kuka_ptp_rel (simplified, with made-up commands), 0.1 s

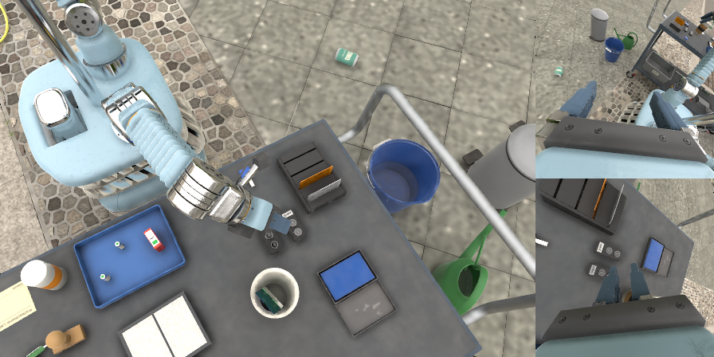R joints 79 15 1 33 22 89 69, 237 -765 919, 49 -28 -82, 45 -73 52, 23. L joints -7 -8 -27 84 35 96 105, 390 299 950, 29 -79 -53, -88 -44 18, 94. Torso joints 247. Camera 117 -925 1640, 19 32 -93, 88 -48 1

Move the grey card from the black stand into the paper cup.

R: PTP_REL {A1 0.02, A2 0.78, A3 0.13, A4 -0.72, A5 1.48, A6 1.18, A7 3.89}
